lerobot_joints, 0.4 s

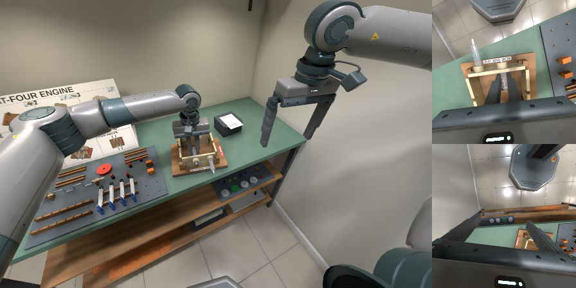R joints 120 60 -95 129 -66 97 -111, 431 -296 272, 0 0 -100, 0 100 0, 128. L joints 88 9 -91 85 88 -88 75, 620 -41 71, 0 0 -100, 1 100 0, 16. Torso joints 647. Base. Head -13 43. Camera 136 -21 578, 71 -17 -69, -23 -97 0
{"right_j1.pos": 119.7, "right_j2.pos": 60.3, "right_j3.pos": -95.1, "right_j4.pos": 128.7, "right_j5.pos": -65.6, "right_j6.pos": 96.9, "right_j7.pos": -110.7, "right_grip.pos": 100, "left_j1.pos": 87.7, "left_j2.pos": 9.5, "left_j3.pos": -91.2, "left_j4.pos": 84.6, "left_j5.pos": 87.5, "left_j6.pos": -88.0, "left_j7.pos": 74.9, "left_grip.pos": 12, "t1.pos": 647.5, "forward.pos": 0.0, "left.pos": 0.0, "turn_left.pos": 0.0, "pan.pos": -13.2, "tilt.pos": 43.0}

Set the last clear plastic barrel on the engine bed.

{"right_j1.pos": 119.7, "right_j2.pos": 60.3, "right_j3.pos": -95.1, "right_j4.pos": 128.7, "right_j5.pos": -65.6, "right_j6.pos": 96.9, "right_j7.pos": -110.7, "right_grip.pos": 100, "left_j1.pos": 87.6, "left_j2.pos": 9.7, "left_j3.pos": -91.1, "left_j4.pos": 85.9, "left_j5.pos": 87.6, "left_j6.pos": -88.2, "left_j7.pos": 75.9, "left_grip.pos": 0, "t1.pos": 647.5, "forward.pos": 0.0, "left.pos": 0.0, "turn_left.pos": 0.0, "pan.pos": -13.2, "tilt.pos": 43.0}
